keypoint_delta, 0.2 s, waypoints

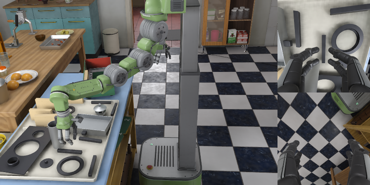R 147 979 2287, 0 100 0, -76 0 -65, 126, tips 18 -74 147, 18 74 147, -18 74 147, -18 -74 147. L -386 887 1139, 0 100 1, -18 1 -98, 23, tips 18 20 146, 18 -20 146, -18 -20 146, -18 20 147. Base. Camera 1756, -3 49 87, 100 5 0

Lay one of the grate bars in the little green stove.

R501500500499500500499500500i500500500m500500500r500500500 L501523500498500494500501503t500500500i500500500m500500500r500500500 B500500500
